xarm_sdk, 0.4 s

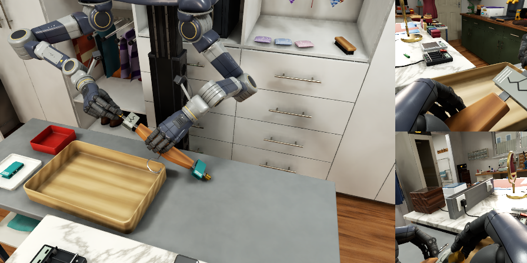R 480 78 219, -2 82 -58, 92 24 31, 11, tips 16 33 124, 23 59 125, 6 59 125, -10 41 57, -21 40 52. L 484 200 143, 2 -63 -77, -98 15 -14, 40, tips 15 -19 124, 21 -73 125, 4 -75 125, -12 -74 122, -27 -70 109. Base. Camera 1142 561 743, -75 -24 -61, -31 95 0
right.set_servo_cartesian([479.9, 78.3, 219.1, 152.0, -49.0, 126.3])
right.set_gripper_position(95)
right.move_thumb(15.6, 33.4, 124.2)
right.move_index(23.5, 59.3, 125.0)
right.move_middle(6.1, 59.0, 125.3)
right.move_ring(-9.8, 40.7, 57.2)
right.move_little(-21.5, 40.3, 51.8)
left.set_servo_cartesian([483.9, 199.7, 143.0, -169.5, -38.2, -105.0])
left.set_gripper_position(353)
left.move_thumb(15.4, -19.1, 124.2)
left.move_index(21.2, -73.4, 125.4)
left.move_middle(4.4, -74.5, 124.9)
left.move_ring(-12.3, -73.6, 121.6)
left.move_little(-27.5, -70.0, 109.0)
base.move(0.0, 0.0, 0.0)

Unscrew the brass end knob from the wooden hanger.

right.set_servo_cartesian([480.4, 78.3, 218.5, 127.1, -16.7, 168.9])
right.set_gripper_position(0)
right.move_thumb(15.9, 49.5, 119.0)
right.move_index(22.5, 52.3, 123.0)
right.move_middle(5.8, 51.4, 122.1)
right.move_ring(-9.8, 43.3, 55.6)
right.move_little(-21.7, 42.0, 51.1)
left.set_servo_cartesian([483.9, 200.0, 143.5, -169.5, -38.2, -105.0])
left.set_gripper_position(225)
left.move_thumb(17.7, -58.0, 110.2)
left.move_index(20.1, -52.6, 120.3)
left.move_middle(4.3, -62.1, 121.2)
left.move_ring(-11.9, -67.6, 120.1)
left.move_little(-27.7, -68.0, 108.9)
base.move(-0.1, 0.1, 0.0)
